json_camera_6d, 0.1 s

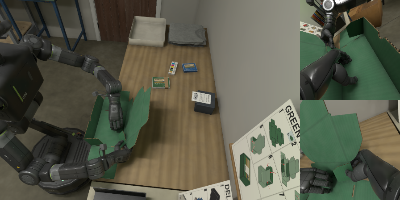R -134 223 1054, -1 -41 91, 98 17 9, 8, tips 16 35 123, 21 59 125, 4 56 124, -13 55 122, -27 57 109. L -207 134 1164, -3 62 78, -9 -78 62, 56, tips 15 -11 125, 21 -82 126, 4 -83 126, -12 -83 122, -27 -85 109. Base. Camera 1822, 4 -62 -78
{"right": {"position": [-0.134, 0.223, 1.054], "rotation": [0.188, -0.898, -0.398, 0.982, 0.167, 0.087], "gripper": 0.008, "thumb": [0.016, 0.035, 0.123], "index": [0.021, 0.059, 0.125], "middle": [0.004, 0.056, 0.124], "ring": [-0.013, 0.055, 0.122], "little": [-0.027, 0.057, 0.109]}, "left": {"position": [-0.207, 0.134, 1.164], "rotation": [-0.995, 0.050, -0.085, -0.092, -0.779, 0.620], "gripper": 0.056, "thumb": [0.015, -0.011, 0.125], "index": [0.021, -0.082, 0.126], "middle": [0.004, -0.083, 0.126], "ring": [-0.012, -0.083, 0.122], "little": [-0.027, -0.085, 0.109]}, "base": [0.000, 0.000, 0.000]}

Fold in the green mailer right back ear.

{"right": {"position": [-0.131, 0.239, 1.036], "rotation": [0.163, -0.929, -0.332, 0.987, 0.150, 0.066], "gripper": 0.008, "thumb": [0.015, 0.033, 0.122], "index": [0.021, 0.061, 0.124], "middle": [0.004, 0.060, 0.124], "ring": [-0.013, 0.059, 0.122], "little": [-0.027, 0.060, 0.109]}, "left": {"position": [-0.209, 0.140, 1.175], "rotation": [-0.995, 0.046, -0.087, -0.090, -0.783, 0.615], "gripper": 0.053, "thumb": [0.013, -0.014, 0.125], "index": [0.021, -0.079, 0.125], "middle": [0.004, -0.085, 0.127], "ring": [-0.012, -0.083, 0.122], "little": [-0.027, -0.085, 0.109]}, "base": [0.000, 0.000, 0.000]}
